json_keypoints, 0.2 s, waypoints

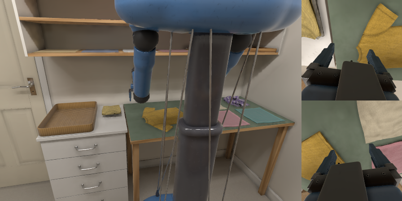R 625 -224 121, 0 0 -100, 0 -100 0, 94. L 550 252 138, 0 0 -100, 0 -100 0, 94. Base. Camera -725 264 620, 93 -9 -36, -9 -100 2
{"right": {"points": [624.8, -223.6, 241.5, 624.7, -166.6, 121.5, 624.7, -280.6, 121.5]}, "left": {"points": [550.3, 251.7, 257.6, 550.2, 194.7, 137.6, 550.2, 308.7, 137.6]}, "base": [0.0, 0.0, 0.000]}

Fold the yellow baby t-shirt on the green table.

{"right": {"points": [625.0, -219.5, 239.1, 621.6, -165.6, 119.1, 628.2, -273.4, 119.1]}, "left": {"points": [552.9, 248.1, 255.2, 549.4, 193.7, 135.2, 556.1, 302.5, 135.2]}, "base": [0.1, 0.0, 0.000]}
